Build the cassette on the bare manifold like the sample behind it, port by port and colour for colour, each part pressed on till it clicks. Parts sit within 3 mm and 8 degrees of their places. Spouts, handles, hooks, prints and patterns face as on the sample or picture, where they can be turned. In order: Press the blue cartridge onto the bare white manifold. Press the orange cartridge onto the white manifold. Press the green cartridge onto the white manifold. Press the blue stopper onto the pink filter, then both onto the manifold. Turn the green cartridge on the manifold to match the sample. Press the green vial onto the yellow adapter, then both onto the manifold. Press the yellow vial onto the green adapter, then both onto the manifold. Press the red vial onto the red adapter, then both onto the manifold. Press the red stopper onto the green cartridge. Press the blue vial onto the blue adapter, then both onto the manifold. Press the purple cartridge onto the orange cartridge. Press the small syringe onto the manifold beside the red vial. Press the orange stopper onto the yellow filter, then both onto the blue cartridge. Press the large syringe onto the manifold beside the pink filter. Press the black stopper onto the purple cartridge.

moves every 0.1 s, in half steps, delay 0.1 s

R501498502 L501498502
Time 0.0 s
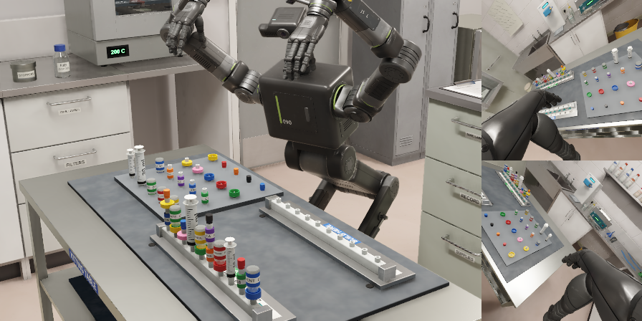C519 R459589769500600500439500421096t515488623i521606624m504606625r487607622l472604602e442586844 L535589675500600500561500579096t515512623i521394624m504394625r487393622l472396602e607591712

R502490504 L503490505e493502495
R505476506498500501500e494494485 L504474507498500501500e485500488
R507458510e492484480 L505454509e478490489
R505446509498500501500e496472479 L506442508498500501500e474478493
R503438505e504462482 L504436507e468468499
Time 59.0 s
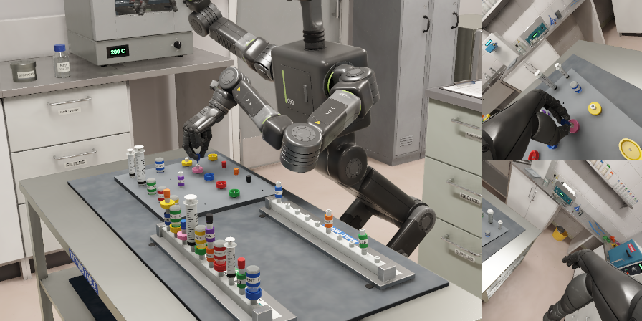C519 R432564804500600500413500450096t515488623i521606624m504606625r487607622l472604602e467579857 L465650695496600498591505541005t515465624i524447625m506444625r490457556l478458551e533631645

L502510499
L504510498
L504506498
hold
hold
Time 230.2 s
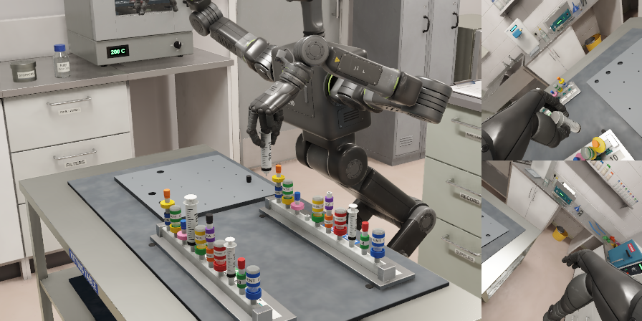C519 R432564804500600500413500450096t515488623i521606624m504606625r487607622l472604602e467579858 L515615612498600499589502545014t515468624i524440625m506439625r490457556l478458551e607601633

L585520438500496500500
L578538442499496498500
L560552456499496498500
L535558476
L515554490
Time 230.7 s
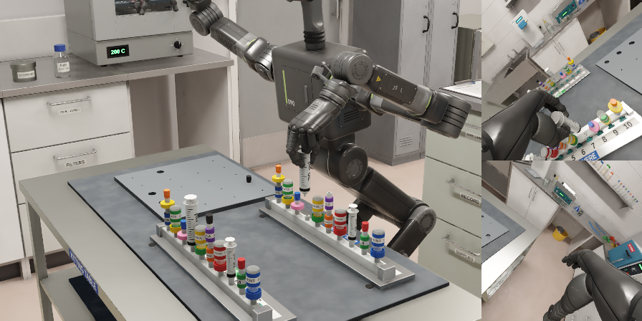C519 R432564803500600500413500450096t515488623i521606624m504606625r487607622l472604602e467579858 L532626599498600499588502548014t515468624i524440625m506439625r490457556l478458551e619611638

L504538498
L498520501
L498508501
hold
hold
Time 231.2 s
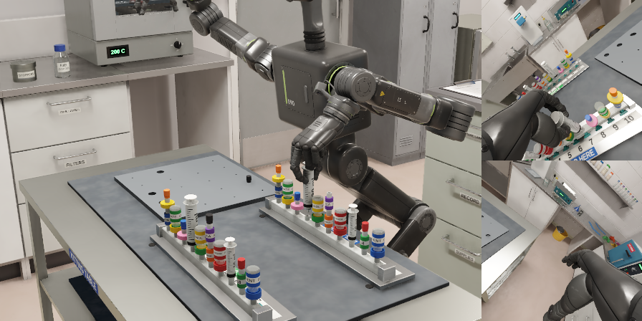C519 R432564803500600500413500450096t515488623i521606624m504606625r487607622l472604602e467579858 L533632599499600499588502548014t515468624i524440625m506439625r490457556l478458551e621612639

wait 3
L496498502
hold
L497498504
Li497515494
hold
L500498500
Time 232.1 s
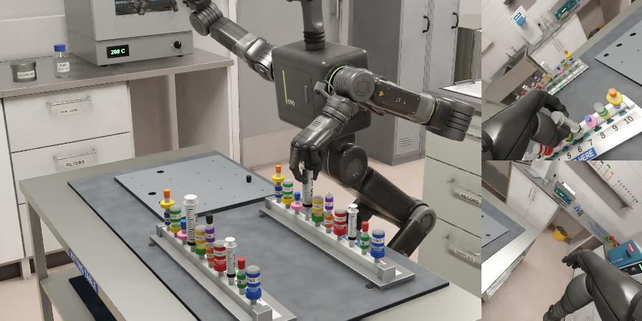C519 R432564803500600500413500450096t515488623i521606624m504606625r487607622l472604602e467579858 L532631599499600499588502548014t515468624i524440625m506439625r490457556l478458551e621612639

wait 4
L500502500501494502500
L500506500504490503500
L500508500
L499508503501496502500
L499510503
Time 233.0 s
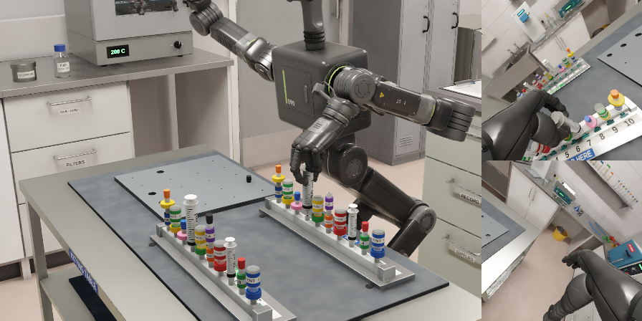C519 R432564803500600500413500450096t515488623i521606624m504606625r487607622l472604602e467579858 L532633599497600501585502552014t515468624i524440625m506439625r490457556l478458551e622613640

L498512501
L500508500
hold
hold
hold
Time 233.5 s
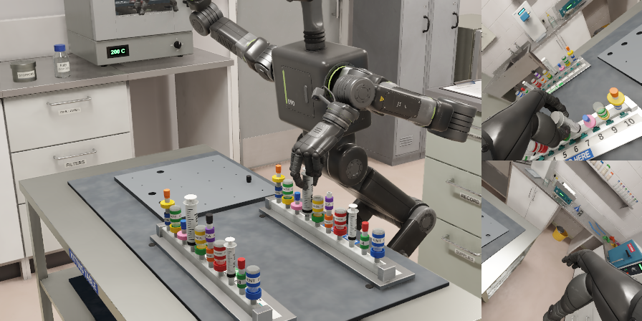C519 R432564803500600500413500450096t515488623i521606624m504606625r487607622l472604602e467579858 L532635599497600501585502553014t515468624i524440625m506439625r490457556l478458551e622613640

L502510499501500497500
L502522499
L504526498503500496500
L505530497
L504532495t503473489i497513495
hold
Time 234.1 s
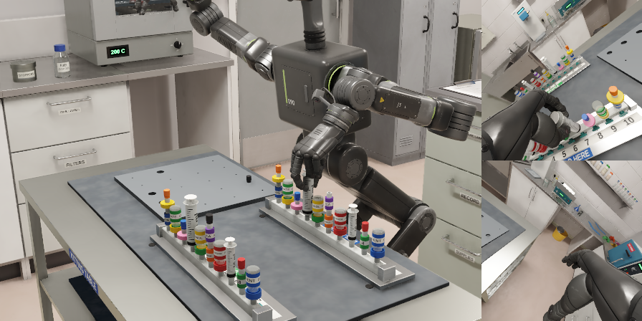C519 R432564805500600500413500450096t515488623i521606624m504606625r487607622l472604602e467579858 L533636599497600501585502553013t515469624i524441625m506440624r490457556l478458551e622613640

hold
hold
hold
L502510499501500497500
L500496500500500500500
L500494500
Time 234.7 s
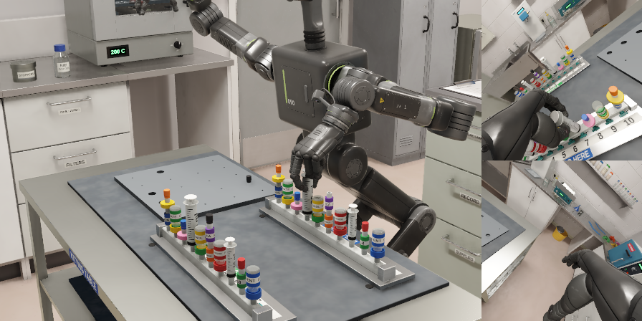C519 R432564804500600500413500450096t515488623i521606624m504606625r487607622l472604602e467579858 L532636599498600500585502552014t515468624i523440625m505439625r490457556l478458551e622613640

L500494500
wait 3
L500498500t501486496i499507498m500507497
Lt500499500i500501500m500501500
L500500500t500501500i500499500m500499500
Lt500501500i500498500m500498500
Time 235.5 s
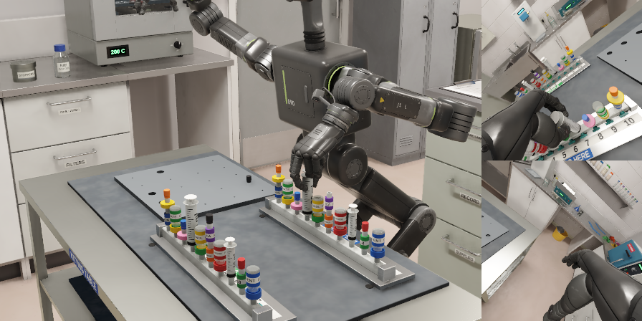C519 R432564804500600500413500450096t515488623i521606624m504606625r487607622l472604602e467579858 L532636599497600501585502552016t515470624i524439626m505438625r490457556l478458551e622613640

Lt500501499m500498499
L500498500t500502500i500497500m500497500
L500486500t500508500i500490500m500492500r500502504l501502502
L498470501t500511500i500487499m500489500r500501504l500501503
L498450501500504500500t500509500i500490500m501491500r500502507l501502505
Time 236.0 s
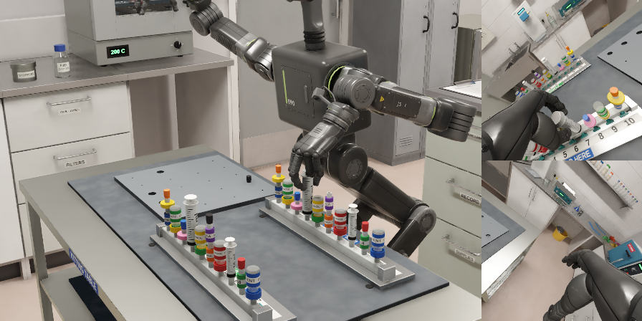C519 R432564803500600500413500450096t515488623i521606624m504606625r487607622l472604602e467579858 L532633599497600501585502553034t515478624i524429625m506429625r490458559l478459553e622613640

L497440504500506500500
L497444511500512500500i500499500r500501505l500500502
L493462522499516498500r500500502l500500502
L483484542499522498500r500500502
L472498564500528500500l500500502
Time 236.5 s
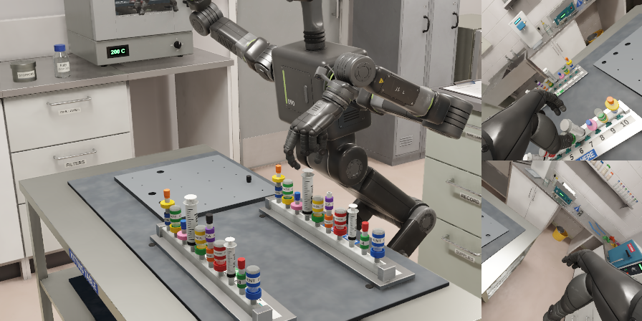C519 R432564803500600500413500450096t515488623i521606624m504606625r487607622l472604602e467579858 L531623603498600501591502542043t515483624i524424625m506425625r490460565l478460557e619610638

L465512581500534500500l500500502
L463520586500538500500
L465524590499540498500
L464526588500538500500
L464528588500538500500
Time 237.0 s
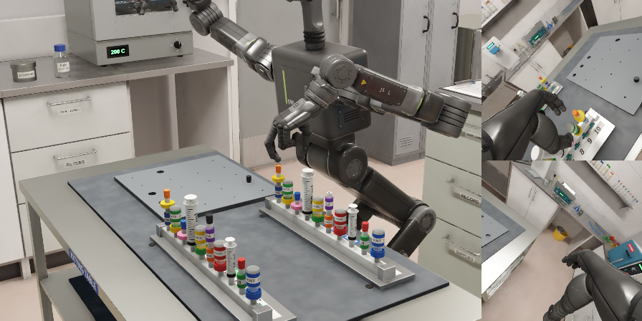C519 R432564804500600500413500450096t515488623i521606624m504606625r487607622l472604602e467579858 L522628625498600500599502511043t515483624i524424625m506425625r490460566l478460559e617609637

L464530588500538500500
L465532585500540500500
L465534585500540500500
L465534585500538500500
Re500500500 L465536585500538500500e461478486
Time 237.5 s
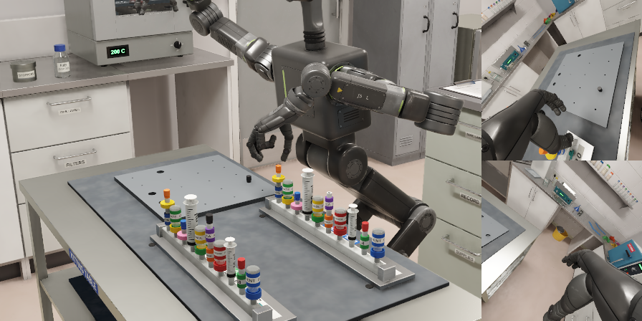C519 R432564804500600500413500450096t515488623i521606624m504606625r487607622l472604602e467579858 L513636647499600500597501477043t515483624i524424625m506425625r490460566l478460559e611607634

L465538585500538500500
L468536582500538500500
L469542581502538499500
L468542575500536500500
L474540563500530500500
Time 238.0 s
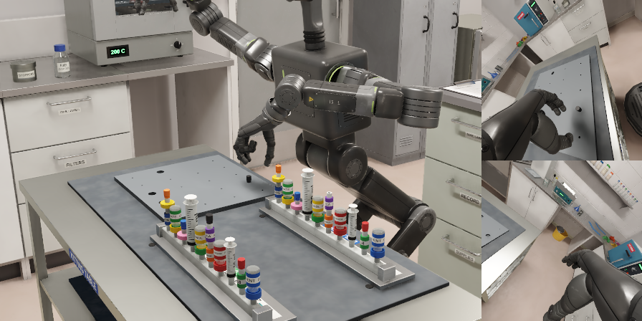C519 R432564804500600500413500450096t515488623i521606624m504606625r487607622l472604602e467579858 L504647668500600500584500446043t515483624i524424625m506425625r490460566l478460559e597602630

L481536550500526500500
L489528531500516500500
L495520516501508502500
L500510504
hold
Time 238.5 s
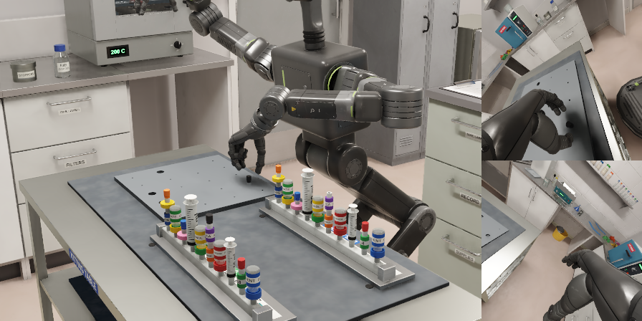C519 R432564804500600500413500450096t515488623i521606624m504606625r487607622l472604602e467579858 L501654675500600500576500435043t515483624i524424625m506425625r490460566l478460559e589602629

L502498499500500500500
hold
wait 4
L501500497
hold
hold
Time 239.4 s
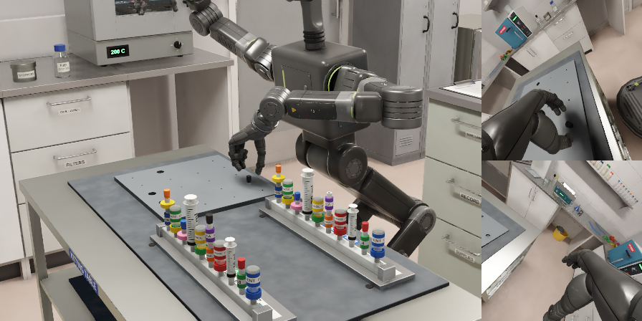C519 R432564804500600500413500450096t515488623i521606624m504606625r487607622l472604602e467579858 L501654675500600500576500435043t515483624i524424625m506425625r490460566l478460559e589602629

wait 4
L500506500t500495500i500504500m500505500
L499514498e496496500
L499520498i500504500m500505500
L500522500t500497500i500504500m500505500
L500518500t500497500i500504500m500505500
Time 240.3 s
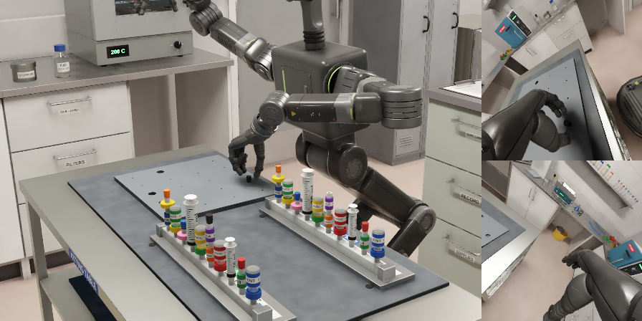C519 R432564804500600500413500450096t515488623i521606624m504606625r487607622l472604602e467579858 L500658675500600500576500435033t515478624i524429625m506431625r490460566l478460559e589602629

L502508499t500497500i500504500m500505500
L502502499t500497500i500504500m500505500
Lt500497500i500504500m500505500
Lt500496500i500504500m500505500
Lt500496500i500504500m500505500
